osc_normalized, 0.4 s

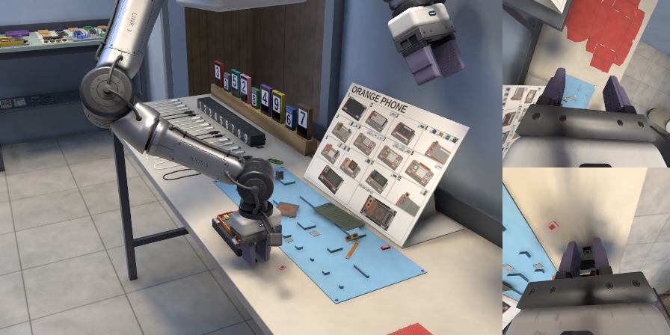R 351 -269 23, 0 0 -100, -18 -98 0, 24. L 624 -116 442, 56 0 -83, -1 -100 -1, 63. Base. Camera 1060 -900 645, -69 60 -41, 66 75 0

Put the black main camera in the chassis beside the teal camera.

[-0.001, -0.001, -0.048, -0.001, 0.000, 0.010, 0.49, 0.000, 0.000, 0.000, 0.000, 0.000, 0.000, -0.34, 0.000, 0.000, 0.000]
